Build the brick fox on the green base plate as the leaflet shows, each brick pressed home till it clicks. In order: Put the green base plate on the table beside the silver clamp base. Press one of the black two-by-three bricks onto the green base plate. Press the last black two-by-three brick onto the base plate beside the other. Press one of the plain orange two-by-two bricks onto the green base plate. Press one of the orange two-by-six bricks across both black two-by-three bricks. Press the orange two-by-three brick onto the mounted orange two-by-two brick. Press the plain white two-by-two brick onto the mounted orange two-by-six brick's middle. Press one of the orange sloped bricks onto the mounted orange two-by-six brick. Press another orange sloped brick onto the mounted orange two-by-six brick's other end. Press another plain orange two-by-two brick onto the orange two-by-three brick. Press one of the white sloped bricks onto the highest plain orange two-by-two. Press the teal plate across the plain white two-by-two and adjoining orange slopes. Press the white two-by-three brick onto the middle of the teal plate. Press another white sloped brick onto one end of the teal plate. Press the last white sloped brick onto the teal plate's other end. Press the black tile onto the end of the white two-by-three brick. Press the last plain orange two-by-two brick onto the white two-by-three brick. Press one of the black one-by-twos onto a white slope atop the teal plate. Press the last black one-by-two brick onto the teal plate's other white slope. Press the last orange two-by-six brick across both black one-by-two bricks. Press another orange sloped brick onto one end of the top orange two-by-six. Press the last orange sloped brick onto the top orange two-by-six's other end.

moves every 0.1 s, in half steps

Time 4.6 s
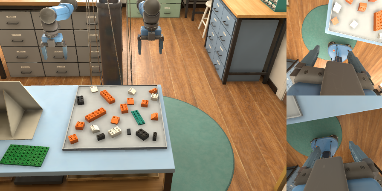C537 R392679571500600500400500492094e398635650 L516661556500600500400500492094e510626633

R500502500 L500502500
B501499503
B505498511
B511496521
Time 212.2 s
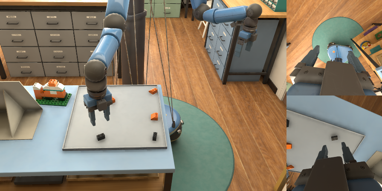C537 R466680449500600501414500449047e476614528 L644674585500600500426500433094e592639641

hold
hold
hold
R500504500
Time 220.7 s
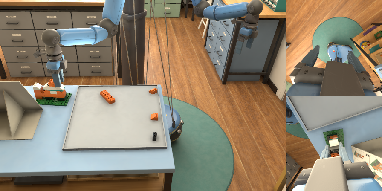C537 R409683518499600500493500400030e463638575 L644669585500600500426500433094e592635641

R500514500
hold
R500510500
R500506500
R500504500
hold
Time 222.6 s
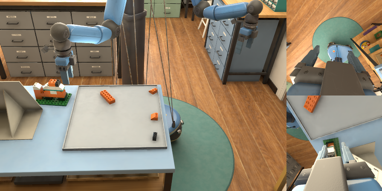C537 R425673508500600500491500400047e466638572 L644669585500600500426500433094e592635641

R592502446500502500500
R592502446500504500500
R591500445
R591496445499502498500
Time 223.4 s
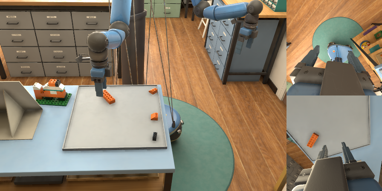C537 R466670484499600501487500401047e478636561 L644669585500600500426500433094e592635641

R592496446499504498500
R592498446
R592500446499502498500
R592498446499504498500
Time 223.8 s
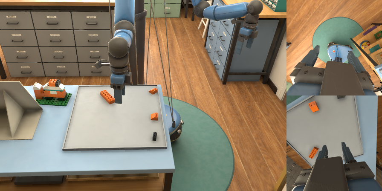C537 R487670472500600500484500401047e485631551 L644669585500600500426500433094e592635641

R592498446
R592498446500502500500
R592500446
R589506446499502498500
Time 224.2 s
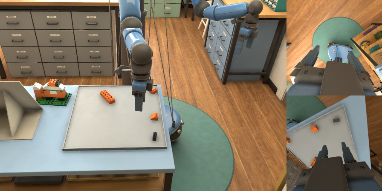C537 R507669460500600501483501402047e494622540 L644669585500600500426500433094e592635641

R582516450
R558524465
R534528479
R513520491
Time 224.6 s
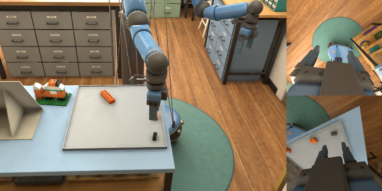C537 R519674454500600501482501402047e500612531 L644669585500600500426500433094e592635641

hold
hold
hold
R500504500
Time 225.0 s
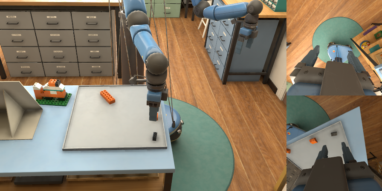C537 R519674454500600500482500402047e501612531 L644669585500600500426500433094e592635641

R500512500e500510500 L500512500e502508499
R500526500e500524500 L500526500e502524499
R500542500e500536500 L500542500e502536499
R501552497e502540499 L500552500e500540500
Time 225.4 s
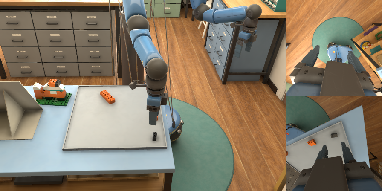C537 R519681454500600500482500402047e501617531 L644676585500600500426500433094e592639642

R501552497e502540499 L500552500e500542500
R500546500e500542500 L500546500e502540499
R500542500e501542502 L500542500e502538499
R500542500e500540500 L500542500e502538499
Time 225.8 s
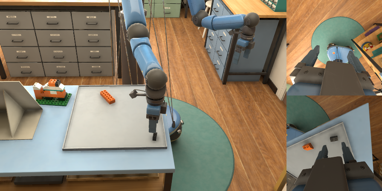C537 R519691454500600500482500402047e501626531 L644686585500600500426500433094e592649642

R500538500e500540500 L500538500e503538498
R499526498e501540502 L500526500e504536495
hold
hold
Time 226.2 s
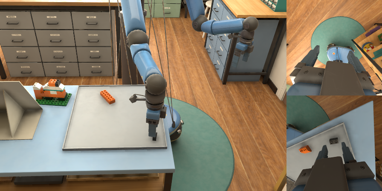C537 R519695453500600500482500402047e501633531 L644690585500600500426500433094e593656641

hold
hold
hold
R502510499
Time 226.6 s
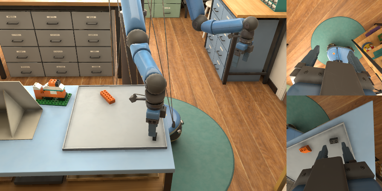C537 R519695453500600500482500402047e501633531 L644690585500600500426500433094e593656641

R502518499
R500524500
R500526500498498501500
R500528500
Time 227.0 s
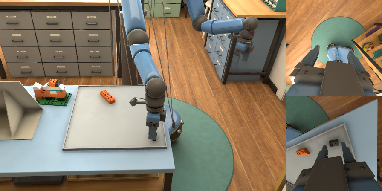C537 R519700453500600500483500401047e501632531 L644690585500600500426500433094e593656641

R500526500500500500474
R500520500
R500512500
hold
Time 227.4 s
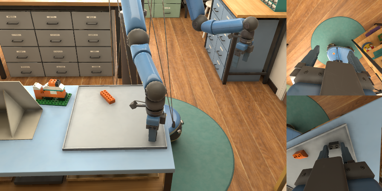C537 R519703453500600500483500402035e501632530 L644690585500600500426500433094e593656641

R500504500
R500504500500500500469
hold
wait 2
R499500498 L500498500
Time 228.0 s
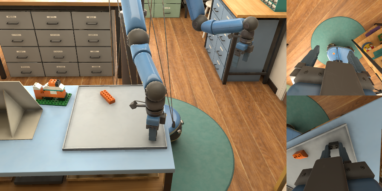C537 R519703453500600500483500402030e501632530 L644690585500600500426500433094e593656641

R499488498e500486500 L500488500e502484499
R500472500e500468500 L500472500e502466499
R500458500e501458502 L498460501e502456499
R500450500e499460503 L498450501e502456496
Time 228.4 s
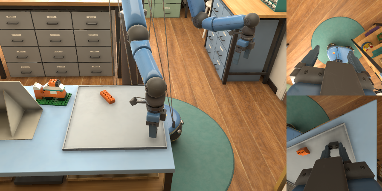C537 R519697453500600500483500402030e501626530 L644684585500600500426500433094e593650641

R500452500e499462503 L498452501e504456495
R500458500e499462503 L500458500e503458498
R500464500e500460500 L500464500e502458499
R502464499e500458500 L500464500e502458499
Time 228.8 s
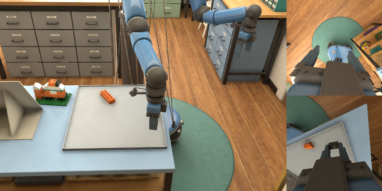C537 R519687454500600500483500402030e501617531 L644673585500600500426500433094e593641641

R502462499e500460500 L501462502e502458499
R500464500e500462500 L501464502e502460499
R498468501e500462500 L500468500e502460499
R500478500e501458497 L498478501e498462501
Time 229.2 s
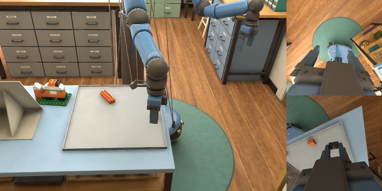C537 R519678454500600500483500401030e501608530 L644665585500600500426500433094e593632641

R499492498 L498490501
R501500497 L500500500
hold
hold
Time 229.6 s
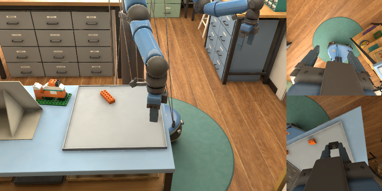C537 R519677453500600500483500402030e501605530 L644664585500600500426500433094e592629642

hold
R487486506
R471472515
R444472529
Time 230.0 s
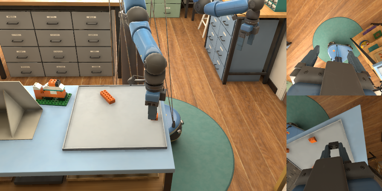C537 R516674455500600500483500402030e499609533 L644664585500600500426500433094e592629641

R419478541500498500500
R406490550
R400498552
R400500552501498502500
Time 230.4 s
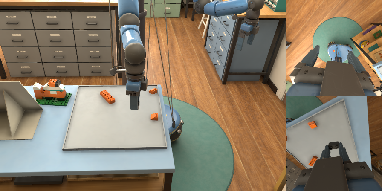C537 R497670465500600499484499401030e490621544 L644664585500600500426500433094e592629641

R400500552501496502500
R400500552
R402500551502498499500
R402500551502496499500
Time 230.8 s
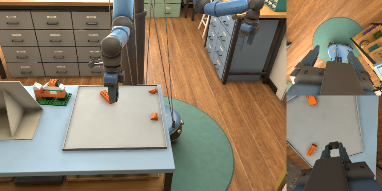C537 R475670476501600500486500401030e481627555 L644664585500600500426500433094e592629641

R400500552
R402502551501498502500
R402502551501498502500
R402500551501498502500
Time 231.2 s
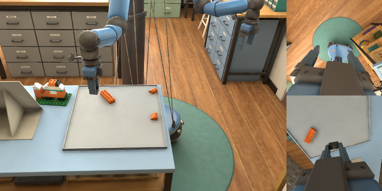C537 R453669487501600500488500401030e474631562 L644664585500600500426500433094e592629641

R403498553499496503500
R404498551
R403500550500498500500
R402500551
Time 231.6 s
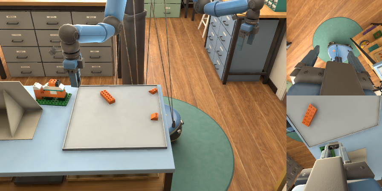C537 R431669499500600499490499400030e468632567 L644664585500600500426500433094e592629641

R402500551501498502500
R403500550
R403500550501498502500
R403504550500498500500
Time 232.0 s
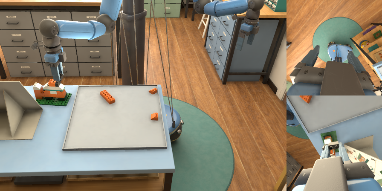C537 R410668510500600500492500400030e460630569 L644664585500600500426500433094e592629641

R408512549500498500500
R427526538
R449534525
R475530513
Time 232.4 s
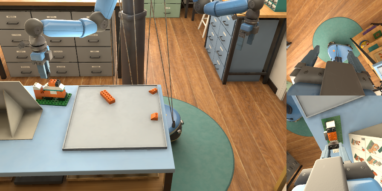C537 R393673519501600500493500400030e452628571 L644664585500600500426500433094e592629641

R492520503
R502512499
R502506499
R500504500
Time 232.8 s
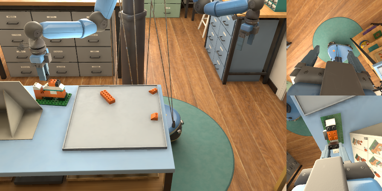C537 R393676519500600500493500400030e452628571 L644664585500600500426500433094e592629641

hold
hold
R500512500
R503520501
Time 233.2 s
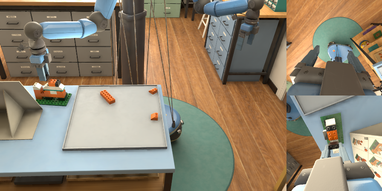C537 R392677519500600500493500400030e452628571 L644664585500600500426500433094e592629641

R503520501
R500516500
R500514500
R502512499
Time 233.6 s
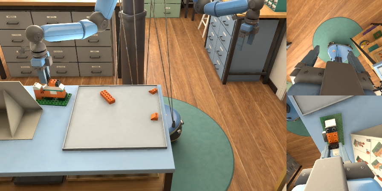C537 R393680519500600500493500400030e453629571 L644664585500600500426500433094e592629641

R502512499
R501514502
R501516502
R500516500
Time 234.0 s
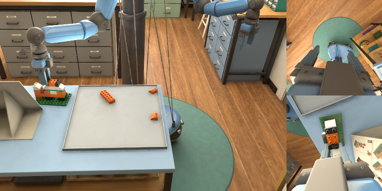C537 R393682519500600500493500400030e453629572 L644664585500600500426500433094e592629641

R500518500
R500520500
hold
hold
R500516500
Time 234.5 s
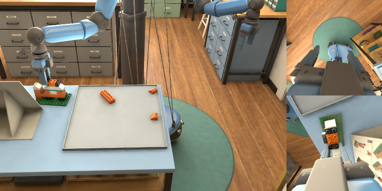C537 R393682519500600499493499400030e453629571 L644664585500600500426500433094e592629641

R500512500
hold
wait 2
R500508500
R499506498
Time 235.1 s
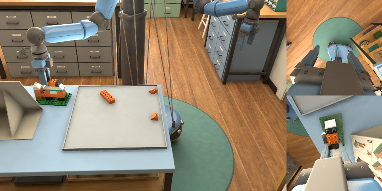C537 R393682519500600499492499400030e453629571 L644664585500600500426500433094e592629641

hold
R498506497
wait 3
R498504501
R498508501
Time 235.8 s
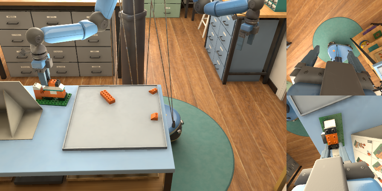C537 R393682519500600500493500400030e453629571 L644664585500600500426500433094e592629641

R501512502
R501514502
R500514500
hold
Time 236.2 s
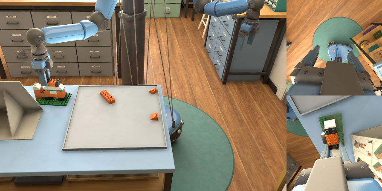C537 R393683519500600500492500400030e453628571 L644664585500600500426500433094e592629641

L499502498
R500508500
R501504502
hold
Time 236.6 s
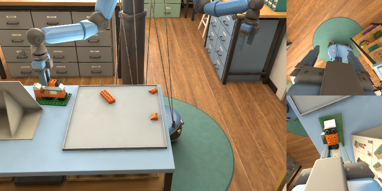C537 R393683519500600500492500400030e453629571 L644664585500600500426500433094e592629641

hold
hold
R498504501500500500510
R498504501500500500509
hold
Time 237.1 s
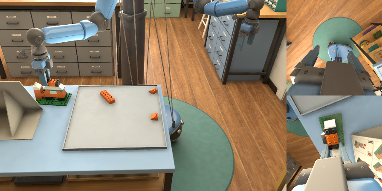C537 R393683519500600500493500400030e453629571 L644664585500600500426500433094e592629641

R500504500
hold
hold
R500498500
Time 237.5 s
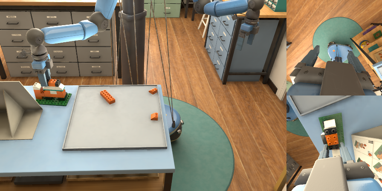C537 R393683519500600500492500400039e453629571 L644664585500600500426500433094e592629641

R500482500
R503464501500500500508
R523456499500506500500
R550458499500514500500
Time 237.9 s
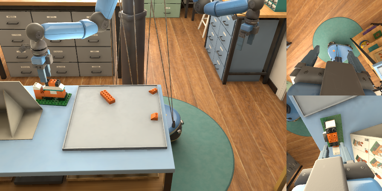C537 R395676519500600500491500400039e454629572 L644664585500600500426500433094e592629641

R576474501500522500500
R595488500500532500500
R599496502502536499500
R592502502502536499500
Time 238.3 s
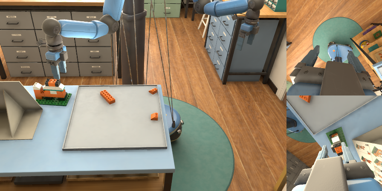C537 R414672519499600500469500405047e465634577 L644664585500600500426500433094e592629641

R585514500499536498500
R582524499499536498500
R583530501501536497500
R586534501502536499500
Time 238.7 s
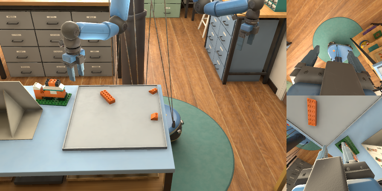C537 R433676519500600500444500417047e475637584 L644664585500600500426500433094e592629641

R590536501500536500500
R593538501499536498500
R595542500499534498500
R592548500499530498500
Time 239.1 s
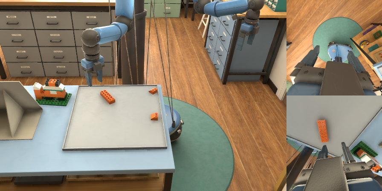C537 R453684519500600500424500435047e482639593 L644664585500600500426500433094e592629641

R570554500499518498500
R544552501
R522538500
R507524500500500500500
